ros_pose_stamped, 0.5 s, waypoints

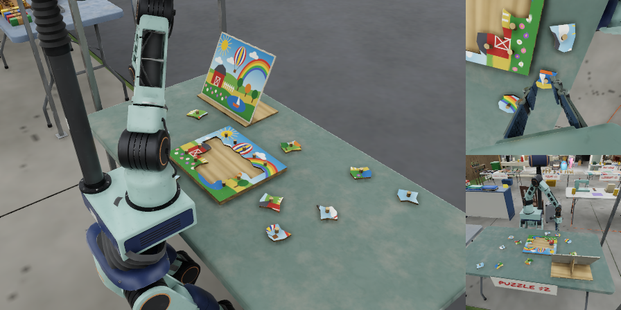R 220 391 92, 1 0 -100, -86 -50 0, 34. Base. Camera -312 -888 1019, 46 66 -59, 81 -59 -3
pose: {position: {x: 0.2204, y: 0.3914, z: 0.0925}, orientation: {x: 0.867, y: -0.498, z: 0.004, w: 0.000}}
gripper: {position: 0.0342}
base: {forward: 0.0000, left: 0.0000, turn_left: 0.000}

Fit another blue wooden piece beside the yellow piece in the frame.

pose: {position: {x: 0.2085, y: 0.4037, z: 0.0920}, orientation: {x: 0.867, y: -0.498, z: 0.001, w: -0.001}}
